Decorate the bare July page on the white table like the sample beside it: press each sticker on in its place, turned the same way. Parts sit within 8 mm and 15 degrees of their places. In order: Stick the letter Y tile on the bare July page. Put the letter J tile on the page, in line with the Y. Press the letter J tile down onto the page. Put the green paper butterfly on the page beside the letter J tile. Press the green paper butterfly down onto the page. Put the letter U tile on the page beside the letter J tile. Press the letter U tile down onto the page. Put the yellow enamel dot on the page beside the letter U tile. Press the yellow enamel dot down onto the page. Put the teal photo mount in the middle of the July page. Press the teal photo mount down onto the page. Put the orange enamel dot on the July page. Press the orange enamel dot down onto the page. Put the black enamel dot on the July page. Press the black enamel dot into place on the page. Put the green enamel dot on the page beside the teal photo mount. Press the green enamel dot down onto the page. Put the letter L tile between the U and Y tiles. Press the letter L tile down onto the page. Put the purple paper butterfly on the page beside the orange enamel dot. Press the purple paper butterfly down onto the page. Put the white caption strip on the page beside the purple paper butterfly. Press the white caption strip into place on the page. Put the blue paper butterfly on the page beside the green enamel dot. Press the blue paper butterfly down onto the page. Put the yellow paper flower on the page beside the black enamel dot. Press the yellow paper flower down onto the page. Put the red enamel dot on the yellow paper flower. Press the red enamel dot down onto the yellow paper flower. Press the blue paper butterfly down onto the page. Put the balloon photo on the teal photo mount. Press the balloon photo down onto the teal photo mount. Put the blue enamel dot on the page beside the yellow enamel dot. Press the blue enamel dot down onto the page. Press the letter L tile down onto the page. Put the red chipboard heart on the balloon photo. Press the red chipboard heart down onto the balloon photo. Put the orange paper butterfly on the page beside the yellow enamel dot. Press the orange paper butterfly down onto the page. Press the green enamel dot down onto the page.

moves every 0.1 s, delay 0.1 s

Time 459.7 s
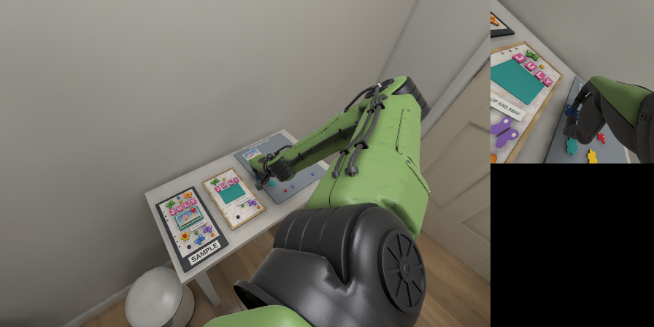C548 R514659371510599513442495582005t518532606i518560608m507544563r490543556e572557337 E449548

R483504461493485502500
R484503463493485503500
R487503465493486504500
R489503467493486504500
R492504471493488504500
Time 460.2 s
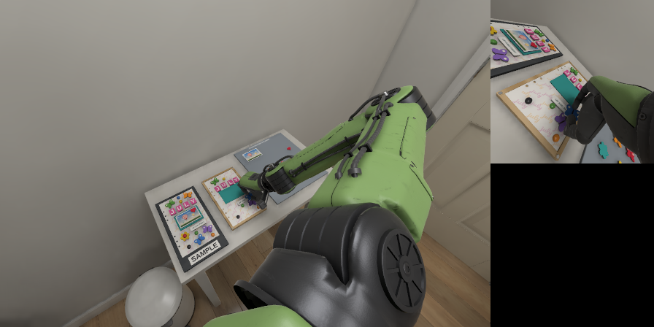C548 R506660352504600504424500565005t518532606i518560608m507544563r490543556e576560334 E449548

R496505478494491504500
R499504486496494503500
R500503493497497503500
R500505497498498504500
R501506499500499506500
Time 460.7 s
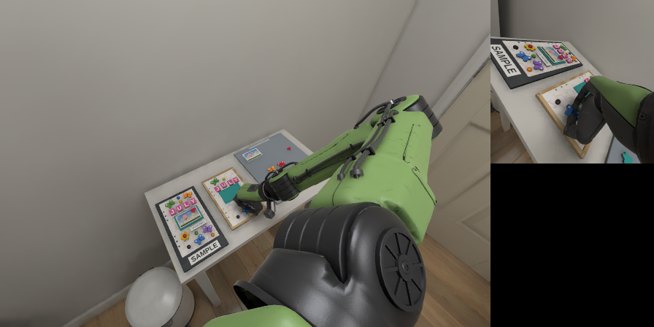C548 R503662341498600495415500552005t518532606i518560608m507544563r490543556e579563331 E449548

R501505500501500505500
R500503500501500503500t500506498i502492496
R499502500t500502499i501497499
Rt500499500i500501500
Rt500498500i499502500
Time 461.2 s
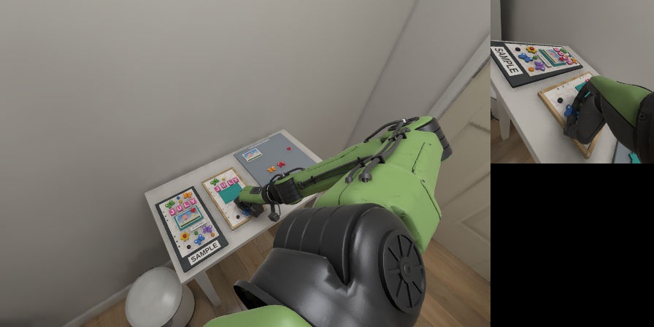C548 R503665341491599496414494551006t518532607i519560608m507544563r490543556e584570325 E449548

Rt500496501i499504500
Rt500498500i499504500m500499503r500499502
Rm500500506r500499505
Rm500500506r500498506
Rm500500506r500499506
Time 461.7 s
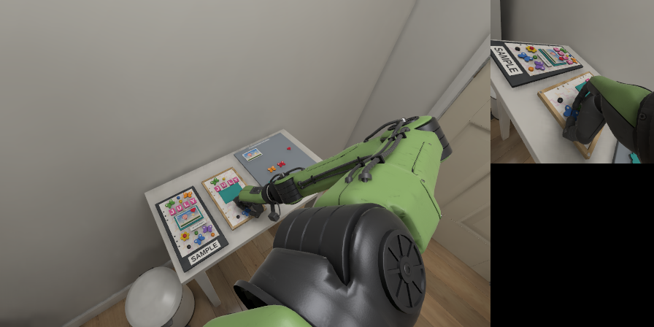C548 R503665341491599496415494552011t518529607i517565608m507544568r490541560e584570325 E449548

R500498500499500499500m500500505r500499505
R500495499498501496500t499499500i500501500
R503494497497505492500
R506495495495510489500m499500501
R507497493496512490500
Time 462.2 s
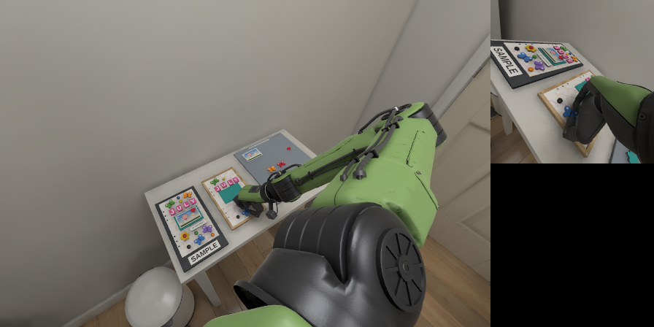C548 R505663340499600492417503556012t517528607i517566608m507544573r490540566e576560334 E449548

R507499493498511492500m500500501
R505500496
R502501499499501499500
R501501500499499500500
hold
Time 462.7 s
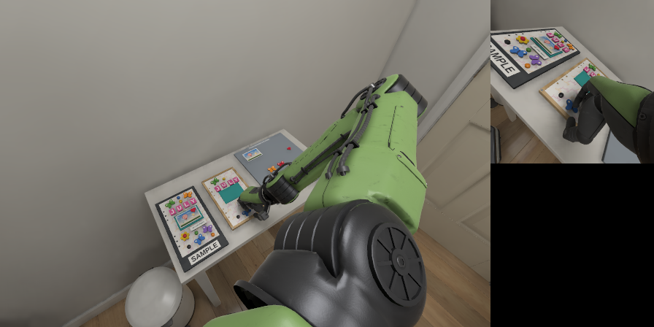C548 R507662338507599489425512566012t517528607i517566608m506544574r490540566e571556338 E449548

hold
R499500500498499499500
R498501500496498498500
R499502500496499497500
R499503500496500497500
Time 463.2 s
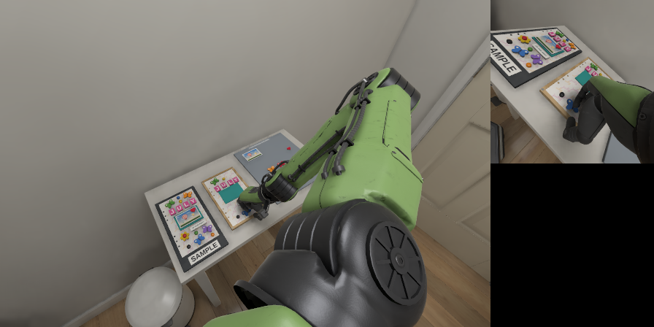C548 R507663338508599486424516563012t517528607i517566608m506544574r490540566e566554341 E449548

R500501500497500498500
hold
hold
hold
R501500500502500501500
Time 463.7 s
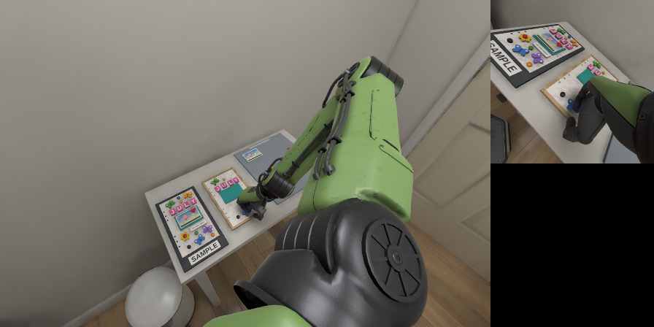C548 R507664337511598482425520563012t517528607i518566607m506544574r490540566e560551344 E449548

R501498499504500503500
hold
hold
R499501501498500498500
R498502501497500497500
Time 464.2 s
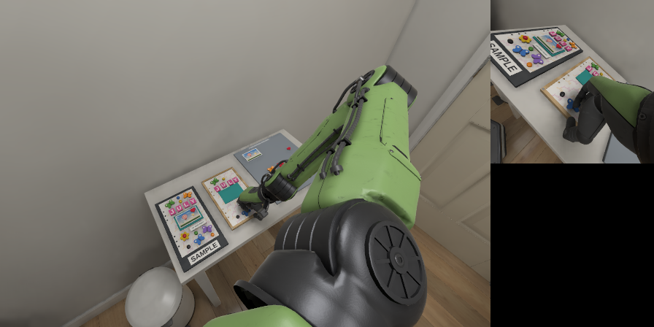C548 R507663337508599485424516563012t517528607i517566608m506544574r490540566e566554341 E449548

R499502500497500497500
R500501499499500499500
R501499499501500502500
R501498499503500503500
R501498500503500502500
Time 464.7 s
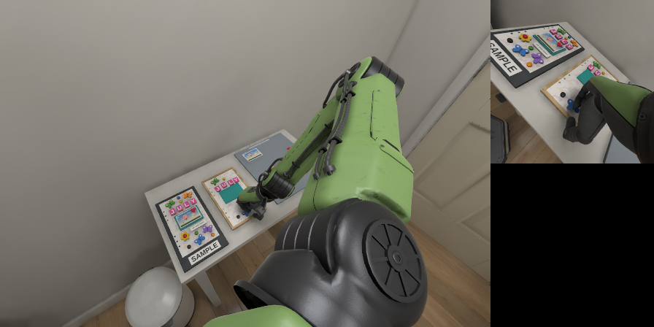C548 R507663337510598484425518563012t517528607i517566608m506544574r490540566e564553342 E449548

hold
R499501500498500499500
R499503500496500497500
hold
hold
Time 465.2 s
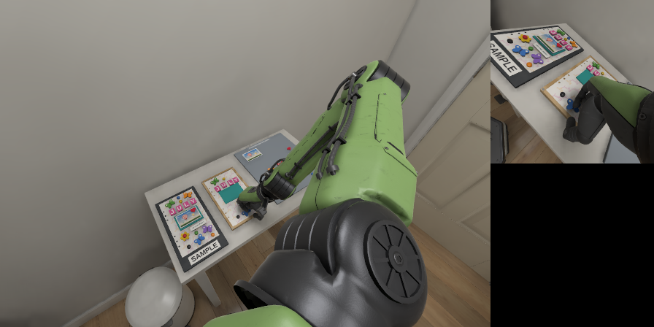C548 R507663338511598482425520563012t517528607i518565607m506544574r490540566e560551344 E449548

R501499499502500502500
R501497499504500504500
R501497499504501503500
R499498500
R492498506498499497500
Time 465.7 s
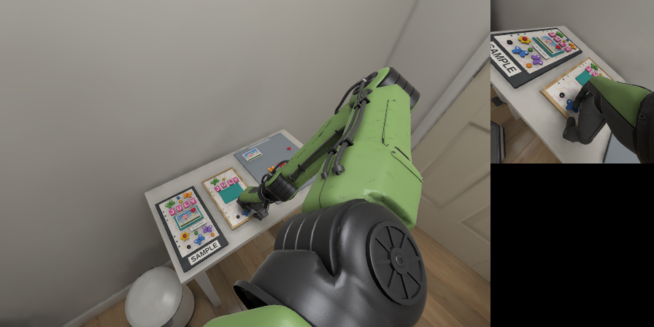C548 R507663337507599487425514564012t517528607i517566608m506544574r490540566e568555340 E449548

R486500512494497495500
R488503509491494497500
R496505504491493500500
R502503501492494502500
R504502499493496502500i500501500
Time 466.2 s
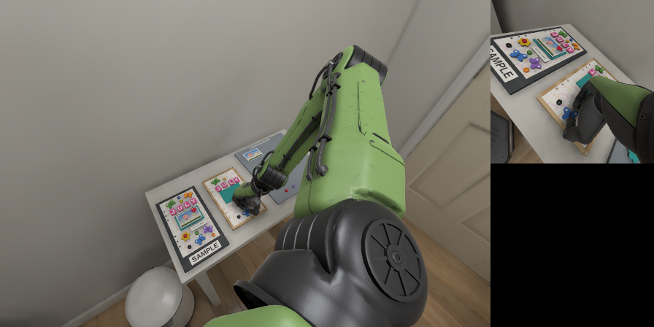C548 R503663341512596476420524555012t517528607i518566608m506544574r490540566e552547347 E449548

R503503499
R503503498500500499500
R504503497501500499500
Ri500500501
hold
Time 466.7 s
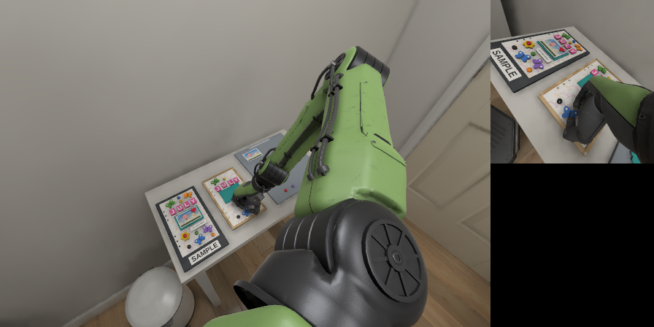C548 R504663341511596473418524552012t517528607i518567607m506544574r490540566e554548347 E449548

R502502500i499499501
Ri499499501
hold
hold
hold
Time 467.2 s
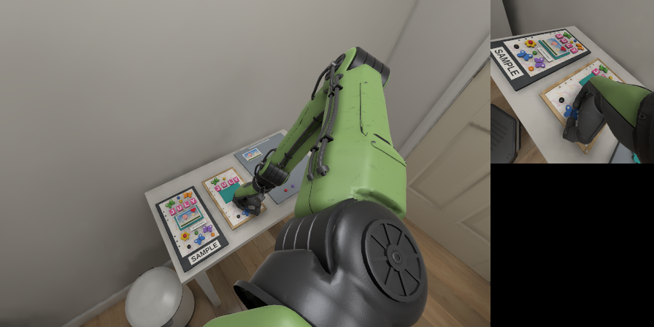C548 R504664340511596473418524552012t517528607i517565608m506544574r490540566e554548347 E449548

R501501500501501499500
Ri499501501
hold
hold
Ri499501500
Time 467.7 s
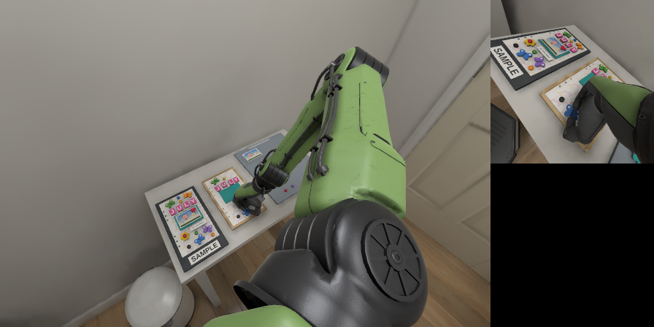C548 R504664340512596474419524553012t517528607i517565608m506544574r490540566e553548347 E449548

hold
Ri499502500
R501500500501501500500i499502500
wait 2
Ri500501499
hold
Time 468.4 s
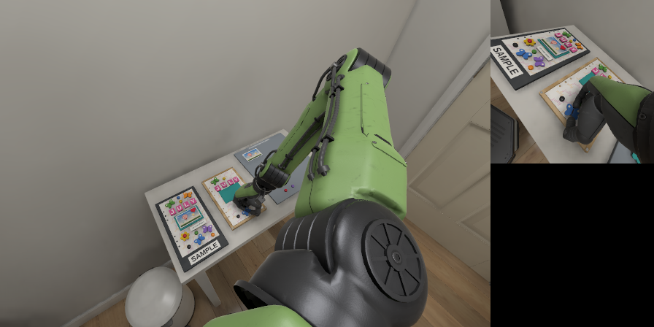C548 R504664340511596475419524553012t517528607i518566607m506544574r490540566e554548346 E449548

hold
hold
R501500500
Ri499501501
hold
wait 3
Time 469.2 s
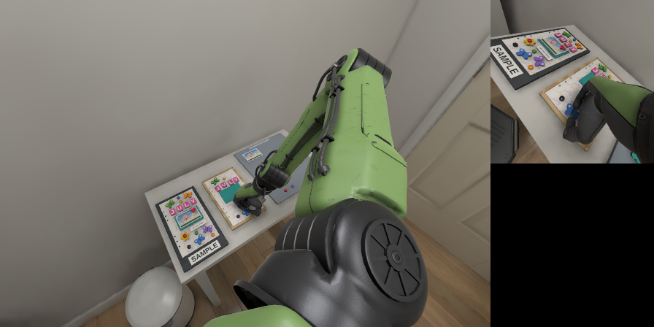C548 R505664340511596475419524553013t517528607i517567608m506544574r490540566e555548346 E449548

R500500500501501500500
Ri499500500
hold
R500501499i500499500
hold
hold
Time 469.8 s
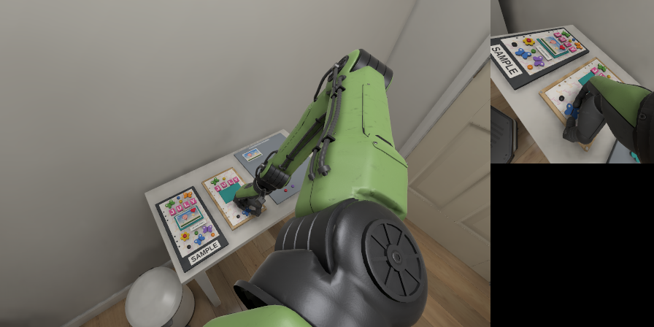C548 R505664340511596476419523554012t517528607i517566608m506544574r490540566e555549346 E449548

hold
hold
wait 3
R500500499501501499500
hold
R500500500500500500500
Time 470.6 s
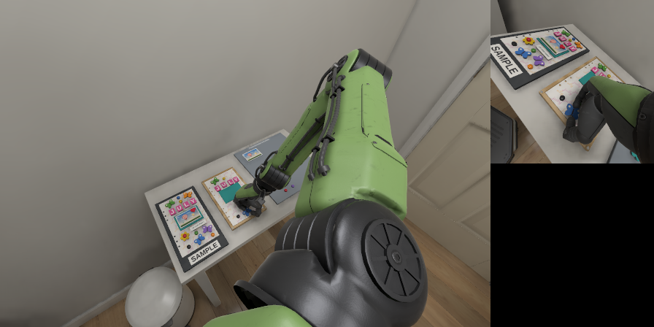C548 R505664339512596476420524555012t517528607i517566608m506544574r490540566e555548346 E449548

hold
hold
R499499501499499500500
hold
R498497500504503500500
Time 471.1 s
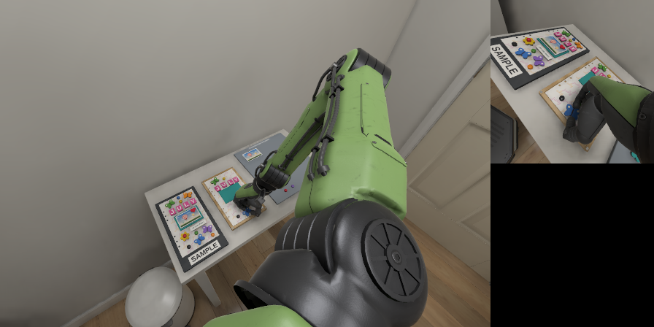C548 R504664340512596475419524554012t517528607i517566608m506544574r490540566e554548346 E449548

R500495498508506500500
R504495496509506502500
R507497494508504504500
R507499493506504503500
R506500494503505500500
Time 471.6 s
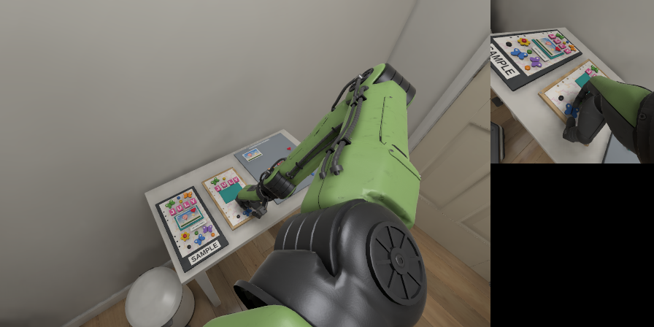C548 R506662338506599488424513564012t517528607i517566608m506544574r490540566e568555339 E449548

R503501496501502499500
R501502499
R500501500500499500500
hold
R500500500
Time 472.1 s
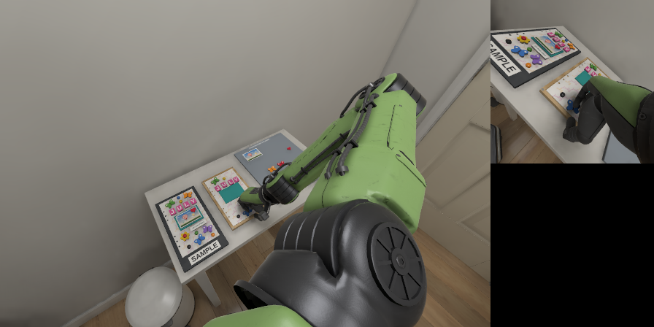C548 R507663337507599488425513565012t517528607i517566608m506544574r490540566e570556338 E449548

hold
hold
hold
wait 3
R500501500499499500500
R501502501498499500500
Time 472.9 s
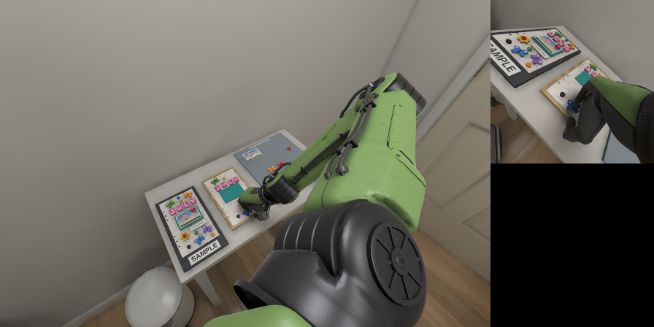C548 R507663337507599488425513565012t517528607i517566608m506544574r490540566e570556338 E449548

R501503501496499498500
R500503500495499497500
hold
R500501499499500499500i500501501
Ri499502502
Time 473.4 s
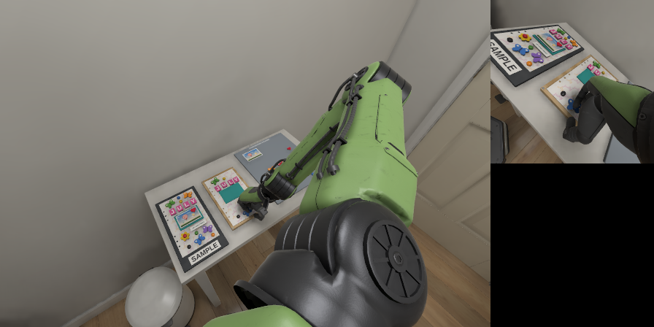C548 R508664337510598483425518563011t517528607i518564606m506544574r490540566e564552342 E449548

Ri499503502
hold
R501499500502500501500
R501498499504501503500
Ri499503502
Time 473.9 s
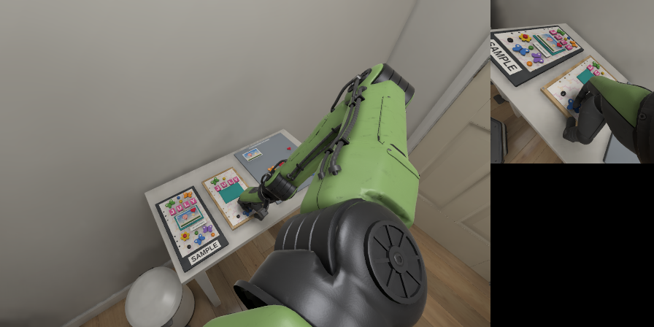C548 R508663337509599485424516563012t517528607i517566608m506544574r490540566e565553341 E449548

Ri500501501
R499501500498499498500i500499499
R499502501496499497500
hold
hold
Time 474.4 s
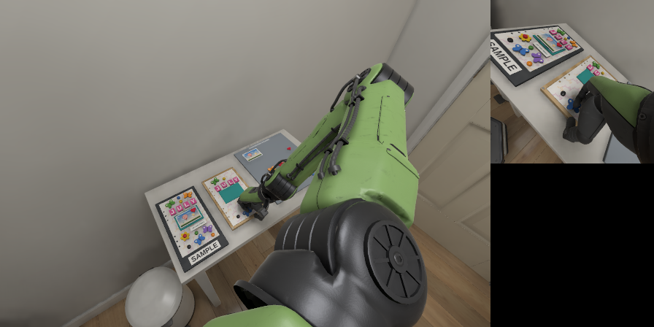C548 R508664337510598483424518563012t517528607i518566607m506544574r490540566e564553342 E449548

R501499499502500501500i500500501
R501498499504501502500i500500501
hold
hold
R499502500498499499500
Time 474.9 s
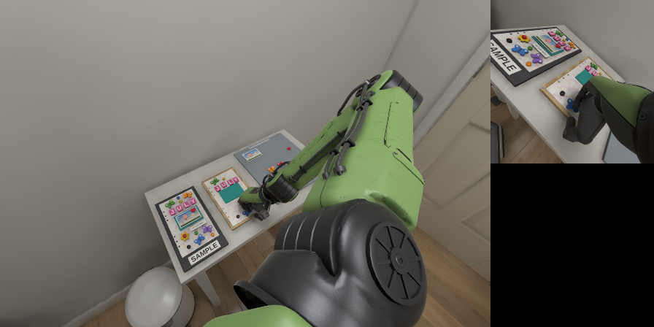C548 R508663337508599487425514564012t517528607i517566608m506544574r490540566e568555339 E449548

R499503500496499498500
R499502500497499498500
R500500500499500499500
R501499499502501501500
R501497499505502503500i499502501
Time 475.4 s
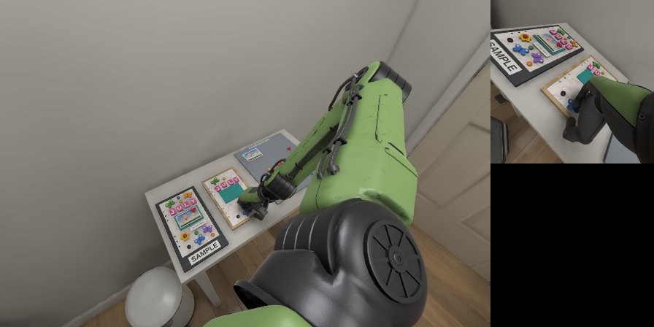C548 R508664337510598484424518563011t517528607i518565607m506544574r490540566e564552342 E449548

R501497499
R500497500
R493498507497498498500
R486500512493496496500
R488503509492495496500
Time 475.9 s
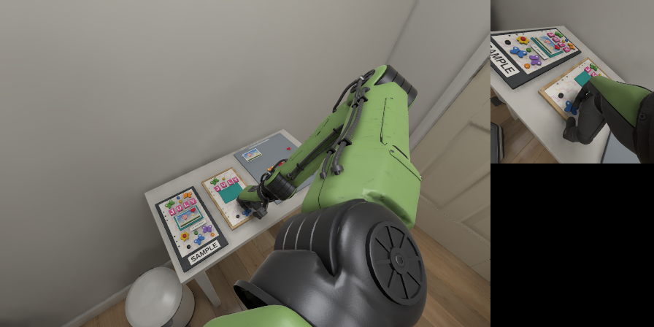C548 R505663340510598483424518562012t517528607i517567608m506544574r490540566e559550344 E449548

R495504503493495499500i500499500
R501503500495496501500
R504502499496496501500
R503503499498498500500
R501502499500501500500i500501500
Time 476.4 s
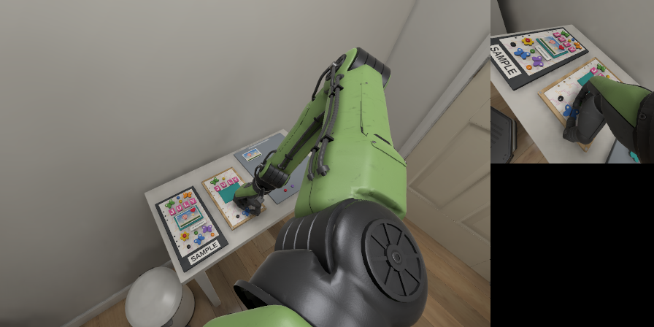C548 R504664340512596476419523554012t517528607i517565608m506544574r490540566e554548346 E449548

hold
hold
hold
R500500500
hold
hold
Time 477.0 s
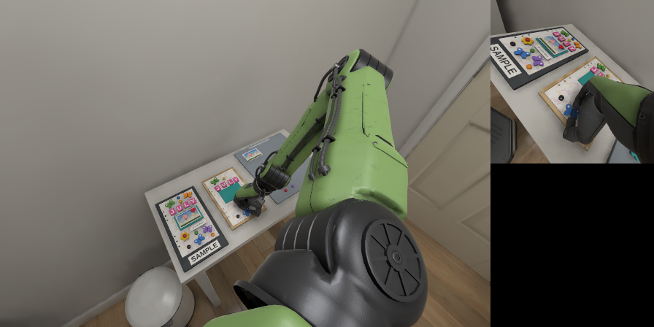C548 R505664340511596476420523555012t517528607i518566607m506544574r490540566e555549346 E449548

R501500500501500499500
hold
hold
R500500499i499501501
R501500499500501500500
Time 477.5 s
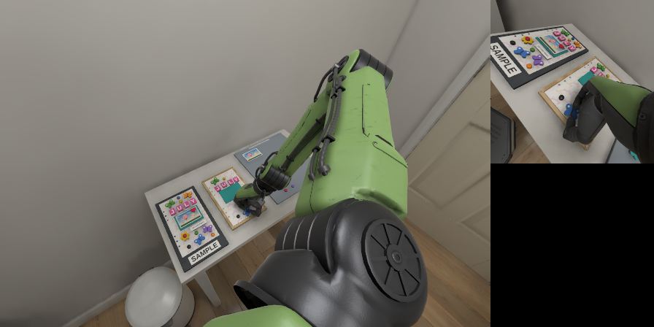C548 R505664340512597477420523556012t517528607i517566608m506544574r490540566e555548346 E449548

hold
hold
R499500502497498500500
R498501503495497501500i500499500
R499501502497497501500
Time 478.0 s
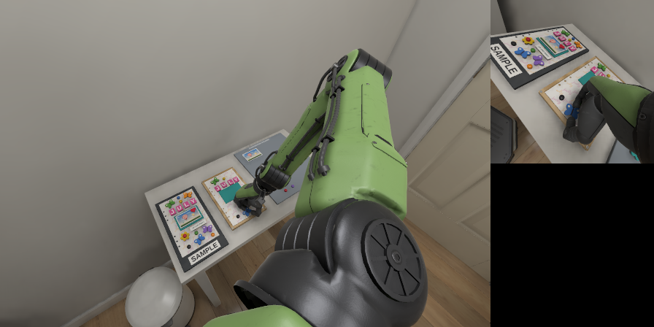C548 R505664340512596475419524554012t517528607i517566608m506544574r490540566e555548346 E449548

Ri500501500
R501500500501501499500
R501500499502502499500i499502500
Ri499502500
hold
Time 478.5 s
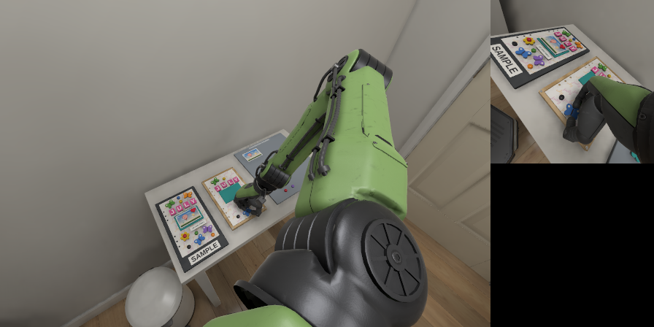C548 R505664340512596475419524554012t517528607i517566608m506544574r490540566e555549346 E449548

hold
R499500501
R498499501
R497498501503503499500
R498496500506506498500
R499495500506506502500
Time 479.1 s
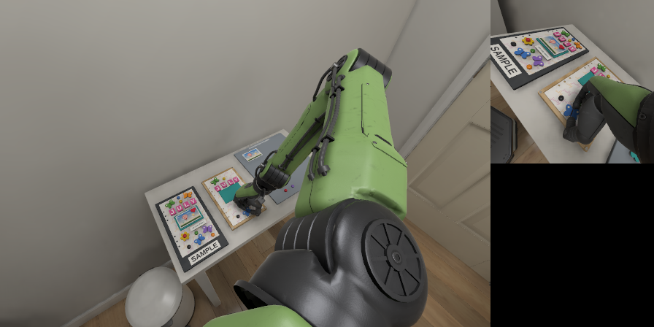C548 R504664340512597478421523557012t517528607i517566607m506544574r490540566e554548346 E449548

R500495499505505507500
R501495498506503504500i500499500
R501494499506502500500t500495500i500504500
R497496503503499500500t500493501i500505500
R494500507499496502500t500495500
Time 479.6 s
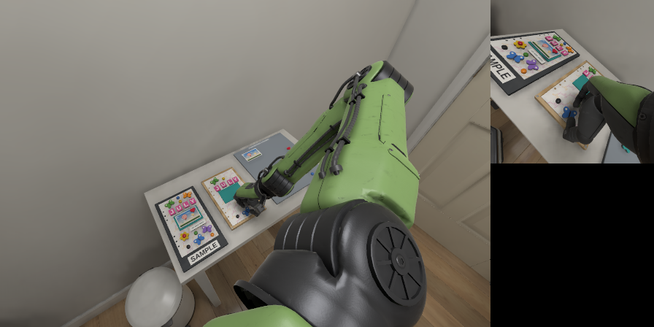C548 R504661340506599487424513564014t517527607i517567608m506544574r490540566e564552342 E449548

R495502511497492505500
R497502516496489507500
R502502520496486507500
R507501524496484507500i499500500
R516501526498483507500
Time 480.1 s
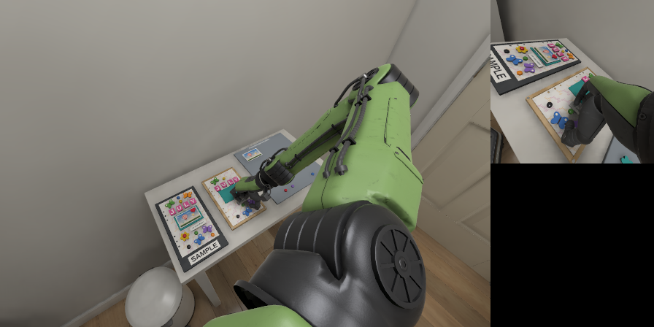C548 R503662349499598482412508547021t517522607i517572608m506544574r490540566e567553340 E449548

R524501526499483507500
R533500527502483506500
R539499528504483505500
R542498527507484504500
R543497526509485503500
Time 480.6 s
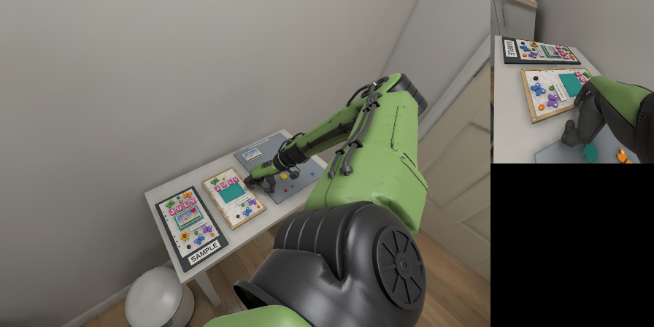C548 R519662364494599484401497517021t517522607i517572608m506544574r490540566e572557337 E449548

R542496526511486502500
R539496524513487501500
R531498520512490499500
R523499516511493498500
R513501511508495497500
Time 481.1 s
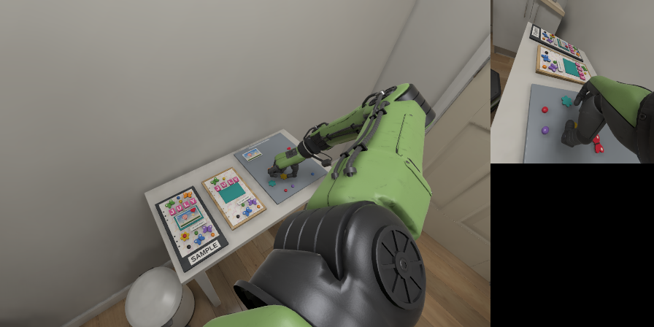C548 R539660377493600504400494493021t517522607i517572608m506544574r490540566e575560334 E449548

R507502507505498497500
hold
R501500501501500500500
hold
hold
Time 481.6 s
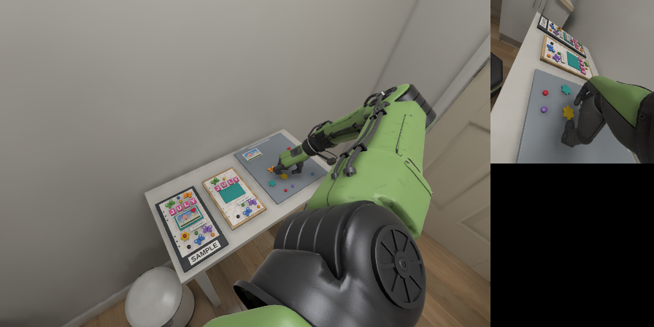C548 R543660380495599510401497489021t517522607i517572608m506544574r490540566e575560334 E449548

R495506499503501499500
R491512498506503498500
R493511498506503498500
R497508499505503499500
R499505500504502500500
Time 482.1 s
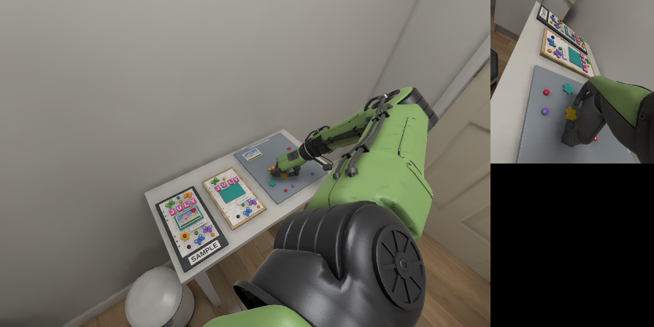C548 R540665380498598517400500492021t517522607i517572608m506544574r490540566e577561333 E449548

R500503500
hold
hold
Rt500504500i500496500
Rt500505500i500495500
Ri500495500
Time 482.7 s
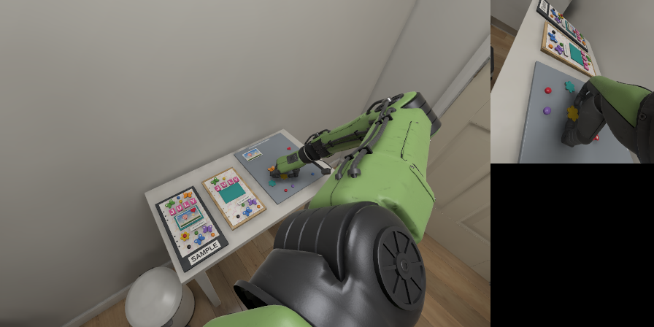C548 R540666380498598520400500493018t517524607i517569608m506544574r490540566e578562332 E449548

Rt500503500i500495500
Ri500495500
Rt500498499i500499499
R500501500t500501498i500497498m500500498r500500499
Rm500500497r500501498
Rt501503499i501496499m500500497r500500497
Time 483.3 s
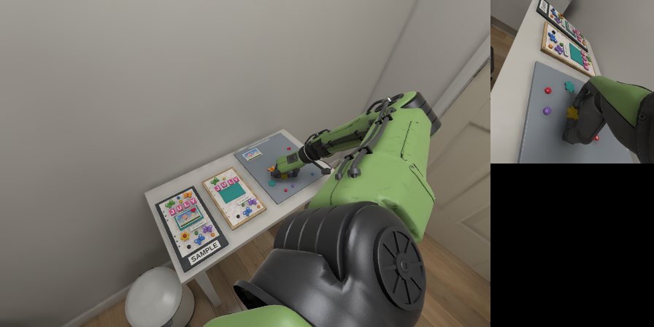C548 R540666380498598520400500494014t517526606i518565607m506544573r490540565e577562332 E449548

R500499500499500500500t501504499i501495499m500500497r500500497
R500496500498499500500t500504499i501494498m500500497r500500497
R500491500495497501500t500505498i501493497m500500497
R500487501493497501500t500506498i501492497m500500497r500501498
R499490501495498501500
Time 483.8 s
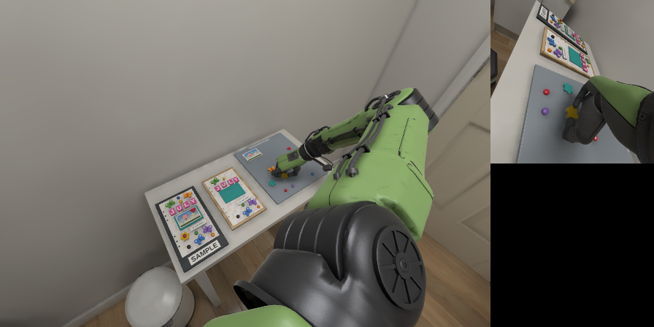C548 R540662380497599513400498490013t518527607i518565608m506544568r490541560e575560334 E449548

Rt500508497i502491497m500500497r500501498
Rt500506497i502492497m500500497r500501497
Rt500504498i501495498
R499499499m500501499
R493497496498499501500
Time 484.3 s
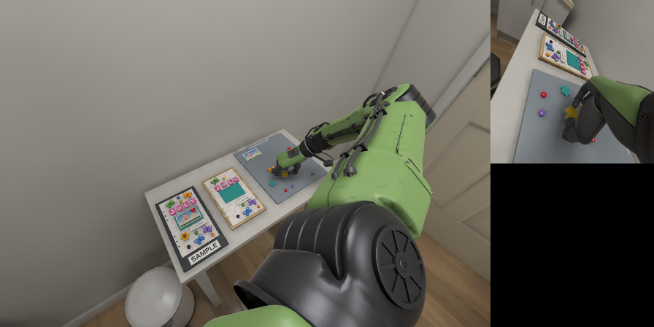C548 R540661380496599512401498490013t518527607i518565608m507544564r490542557e575559335 E449548

R486495492496498502500
R475495487495497503500
R465495483494497503500
R458496479495498502500
R454497475497499500500
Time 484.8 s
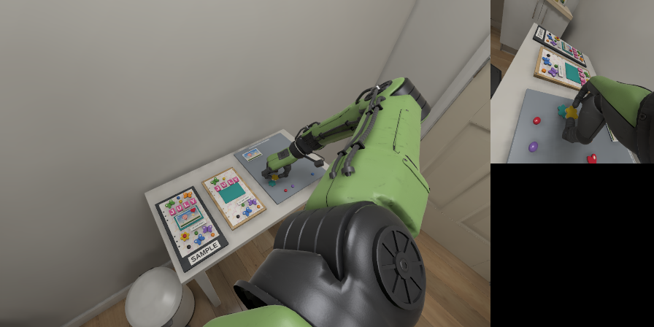C548 R525659372492600503401492486013t518527607i518565608m506545564r490542557e571556337 E449548

R453497473499500499500i500494498
R454496471501502499500t500505497i501493497
R456495470504503499500t500506497m500500499r500501499
R458493469506504498500t500507496i502492496
R464490470508505497500t500508496i502491495
